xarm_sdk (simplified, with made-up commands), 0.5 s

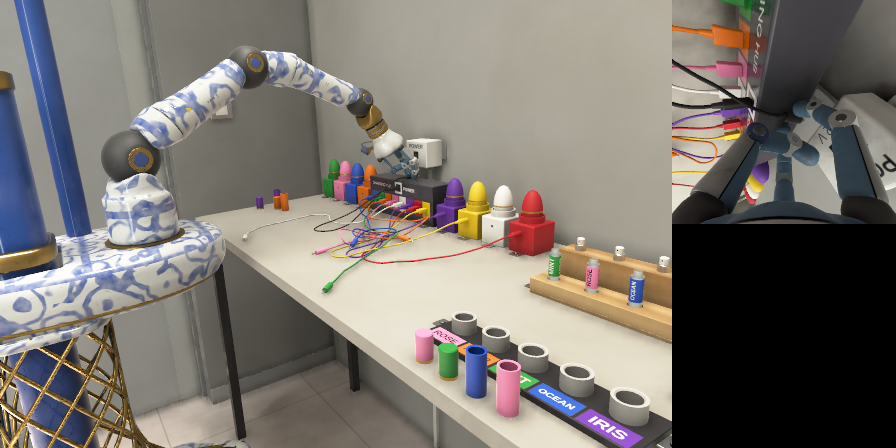R 783 30 120, 50 -14 -86, 82 -23 52, 31, tips 0 28 103, 18 10 146, -19 11 146. Base. Camera -63 -1060 360, 47 85 -26, 86 -50 -7
arm.set_servo_cartesian([783.0, 30.0, 119.8, 148.8, 0.1, 74.1])
arm.set_gripper_position(186)
arm.move_thumb(0.0, 28.1, 102.9)
arm.move_index(18.2, 10.2, 146.5)
arm.move_middle(-18.6, 11.2, 146.2)
base.move(0.0, 0.0, 0.0)

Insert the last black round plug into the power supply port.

arm.set_servo_cartesian([783.2, 30.2, 120.5, 148.8, 0.1, 74.1])
arm.set_gripper_position(53)
arm.move_thumb(0.0, 28.1, 102.8)
arm.move_index(0.2, 0.1, 139.5)
arm.move_middle(-0.6, 0.2, 140.2)
base.move(-0.1, 0.0, 0.0)
